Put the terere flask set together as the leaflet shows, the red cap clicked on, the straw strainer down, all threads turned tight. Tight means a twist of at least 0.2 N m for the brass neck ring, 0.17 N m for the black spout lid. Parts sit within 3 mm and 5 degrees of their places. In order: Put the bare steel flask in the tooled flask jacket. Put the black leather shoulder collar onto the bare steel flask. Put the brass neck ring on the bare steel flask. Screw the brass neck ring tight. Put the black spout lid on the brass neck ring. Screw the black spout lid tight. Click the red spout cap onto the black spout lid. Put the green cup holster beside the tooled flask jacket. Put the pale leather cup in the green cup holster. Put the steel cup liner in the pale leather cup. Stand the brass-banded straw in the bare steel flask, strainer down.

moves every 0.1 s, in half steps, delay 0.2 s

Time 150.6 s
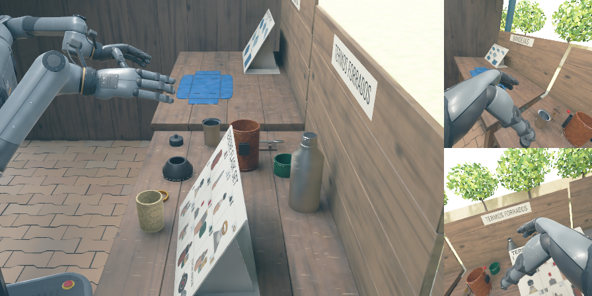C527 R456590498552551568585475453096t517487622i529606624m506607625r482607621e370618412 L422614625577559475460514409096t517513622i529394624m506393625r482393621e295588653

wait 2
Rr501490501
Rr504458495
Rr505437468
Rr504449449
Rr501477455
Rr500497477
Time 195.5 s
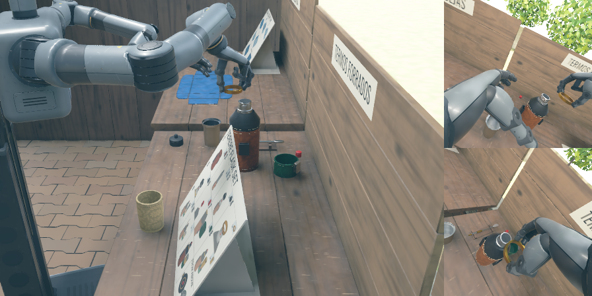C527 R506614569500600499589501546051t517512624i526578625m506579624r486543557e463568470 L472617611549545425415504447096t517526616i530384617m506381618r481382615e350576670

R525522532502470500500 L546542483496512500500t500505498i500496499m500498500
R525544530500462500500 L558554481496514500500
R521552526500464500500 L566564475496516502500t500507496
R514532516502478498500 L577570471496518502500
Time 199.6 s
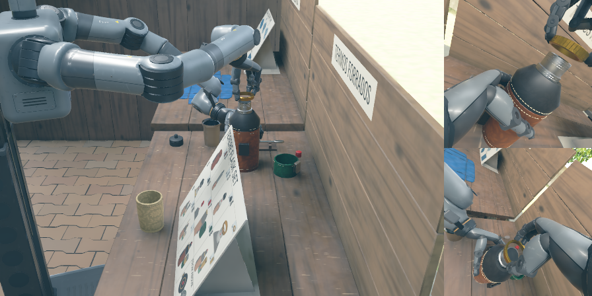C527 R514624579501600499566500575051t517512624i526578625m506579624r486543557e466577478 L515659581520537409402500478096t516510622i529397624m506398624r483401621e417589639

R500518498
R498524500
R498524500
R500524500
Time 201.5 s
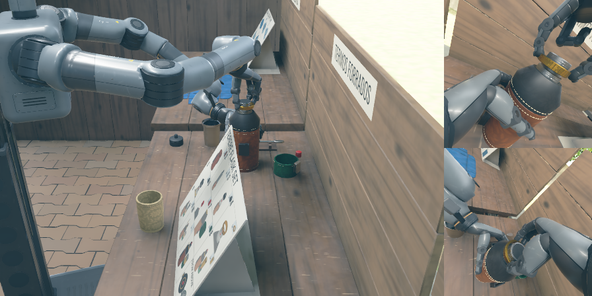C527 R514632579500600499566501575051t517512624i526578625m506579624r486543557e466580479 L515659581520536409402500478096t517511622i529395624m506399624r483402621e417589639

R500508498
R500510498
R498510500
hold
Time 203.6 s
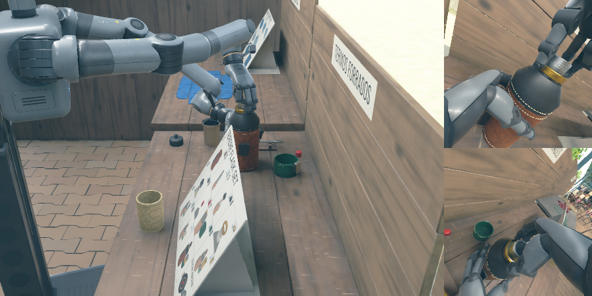C527 R515634578500600501538501408052t517510624i526579624m506579624r486543557e461576524 L515659581520536409402500478096t517511622i529395624m506399624r483402621e417589639

Rt500498500i500502500m500502500 Li500516504r499504500
Rt500495499i501507500m500507500r500499504 Li500517504r499504500
Rt500497500i501507500m500508500r500499505 Lt503467504i499518504r499504500
Rt500499500i501506500r500499505 Li499519504r499504501
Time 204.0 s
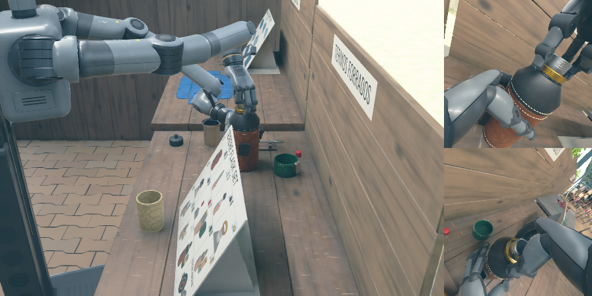C527 R515636578500600501538501408058t516508624i527582624m506582624r486543557e461577524 L515659581520536409402500478096t517511622i529394624m506399625r483402622e417589639

Rt500501500i500501500m500500501r500499505 Li500517504r499505501
R500496500500478500500t500502500i500499500r500499504 Li500516503r499505501
R502490500500436500500r500499504 Li500516503r499504501
R502488498500408500500m500499500 Li500516503r499504501
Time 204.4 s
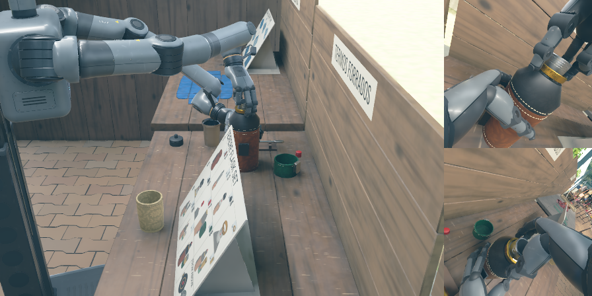C527 R515636578499600501540501408066t516506623i527588624m506588625r487541564e461577524 L515659581520536409402500478096t517511622i529396624m506399625r483402622e417589639

R500492498500398500500 Li500515503r499504501
R498498500502398500500 Li500514503r499504500
R498502502502398500500 Li500514504r499504500
R500500502502398500500 Li500514504r499504500
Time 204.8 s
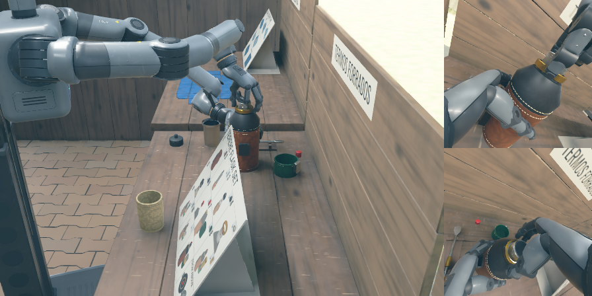C527 R515635578498600500593501462064t516507623i527587624m506587625r487540567e467574502 L515659581520537409402500478096t517511623i529398624m506399624r483402622e417589639

R500498500500398500500 Lt502468504i500516504r499505501
R500498500502398500500 Li500518504r499505501
R500498500502398500500 Li500518504r499504501
R502498500502420500500t500506500i499494500m500495500 Li500517504r499504500
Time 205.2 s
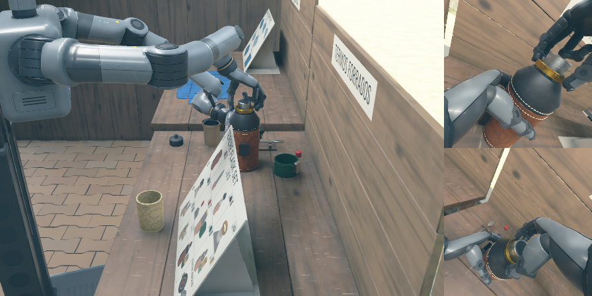C527 R514635579499600498593502537064t516507623i527587624m506587625r487540567e467574485 L515659581520536409402500478096t517511622i529395624m506399625r483402622e417589639

R504498500504462500500 Li500515503r499504501
Ri499494500m500495500 Li500515503r499504501
R502500502502500500500t500499500i500495500m500495500 Li500515504r499505501
Rt500499500i500495500m500495500 Li500514503r499504501
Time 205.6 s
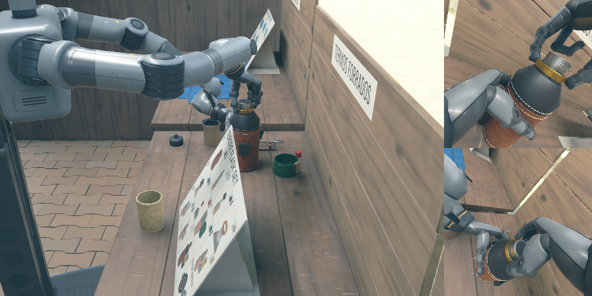C527 R514635579500600498573502568055t517510623i527581624m506582625r487540567e466576479 L515659581520536409402500478096t517511622i529397624m506399625r483402622e417589639

Ri500495500m500500499 Li500515504r499504500
Rt501509500i500498500m500498499 Li500518504r499503500
Rt501523498i500494499m500492498r500500497 Li500518504m500513500r499503500
Rt502534494i499487498m500486497 Li500516504r499504500
Rt503534493i499485497m500484496r500500497 Li500514503r499504501
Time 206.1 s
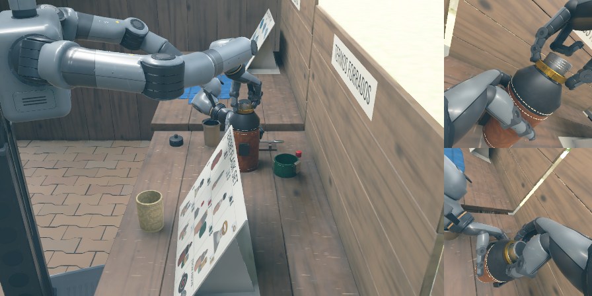C527 R514635579500600499574501568054t517508623i526578625m506580624r487540567e466577480 L515659581520536409402500478096t517512622i529395624m506399625r483402622e417589639

Rt503534493i499483497m500482496r500500497 Li500515504r499505501
Rr500500497 Li500516504r499505501
Rt503534492r500500497 Li500515504r499504500
Rr500500497 Li500517504r499503500
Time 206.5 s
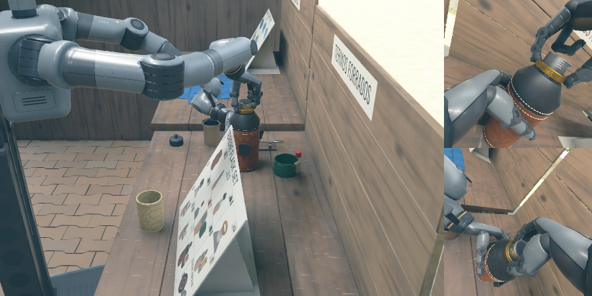C527 R514635579500600499574501568050t516512624i526578624m506579624r487541563e466577479 L515659581520536409402500478096t517511622i529396624m506399625r483402622e417589639

Li500517504r499504500
Rr500501497 Li500516504r499504501
Li500515504r499505501
R498502500 Li500515504r499505501
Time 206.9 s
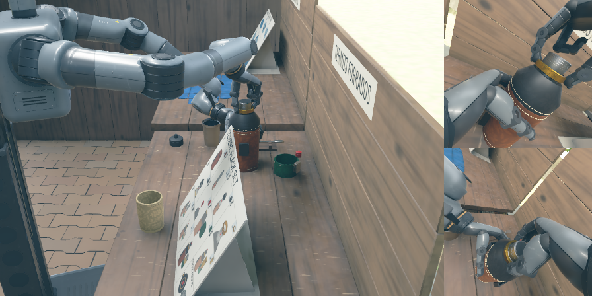C527 R514635579500600499574501568050t516511623i526577624m506579625r487541559e466577480 L515659581520536409402500478096t517511622i529396624m506399625r483402621e417589639

Rr500501499 Li500517504r498504501
Li500517504r498504500
Li500516504r498504500
Li501515504r498504500
R500502500500506502500 Li501515504r499505501
R500508498498542502500 Li500516504r499505501
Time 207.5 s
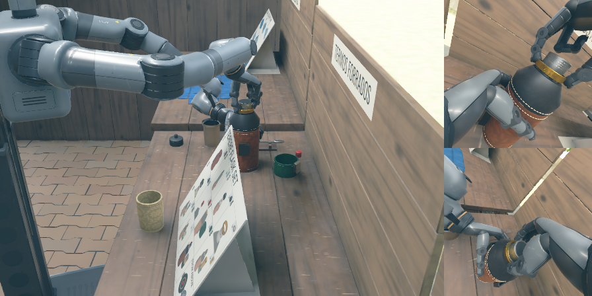C527 R514635579500600499574501568050t516511623i526577624m506579625r486542557e466577479 L515659581520536409402500478096t517511622i529395624m506399625r483402621e417589639

R500512498498582502500e507492540 Li500517504r498504501
R500514500498600500500 Li500516504r498504501
R500512498498604500500 Li501515504r498504501
R500512498498606502500 Li501515504r498504501
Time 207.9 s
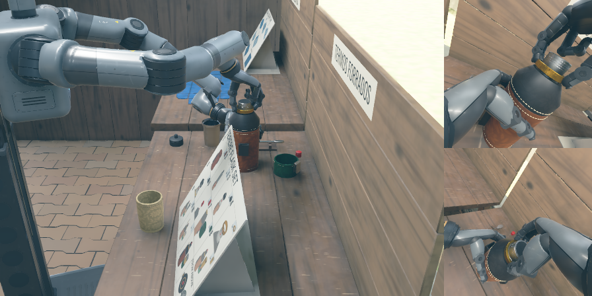C527 R514635579498600499594502534050t515512623i526577624m506579624r486542557e467575483 L515659581520536409402500478096t517511622i529396624m506399625r483402622e417589639

R500512498498606502500t505534492r500501500 Li501516504r498504500
R498512498498604502500 Li501517504r498503500
R498512498498604502500 Li501517504r498503500
R498512498500604502500 Li501517504r498504501
